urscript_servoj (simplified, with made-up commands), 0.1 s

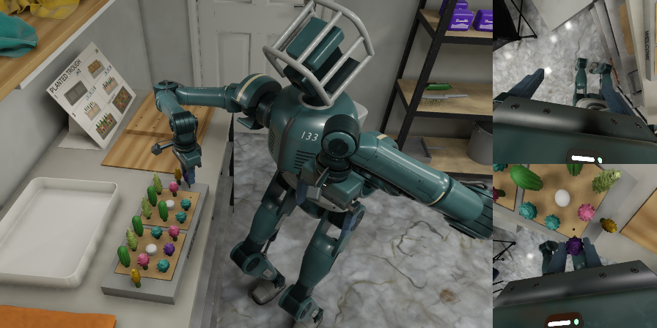R joints 76 60 -65 131 -87 105 -99, 336 -223 135, 0 -1 -100, -19 -98 1, 31. L joints 139 59 -96 112 -52 113 -121, 320 260 352, 0 0 -100, 0 -100 0, 110. Torso joints 366. Base. Camera 812 531 960, -52 -54 -66, -73 68 2
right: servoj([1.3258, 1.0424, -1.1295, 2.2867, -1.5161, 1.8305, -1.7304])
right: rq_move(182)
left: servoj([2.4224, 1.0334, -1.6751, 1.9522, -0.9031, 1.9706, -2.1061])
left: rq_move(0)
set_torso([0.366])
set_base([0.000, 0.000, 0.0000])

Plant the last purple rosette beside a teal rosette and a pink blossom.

right: servoj([1.2690, 1.0425, -1.1608, 2.2988, -1.5934, 1.7812, -1.7566])
right: rq_move(255)
left: servoj([2.4219, 1.0344, -1.6752, 1.9523, -0.9031, 1.9704, -2.1067])
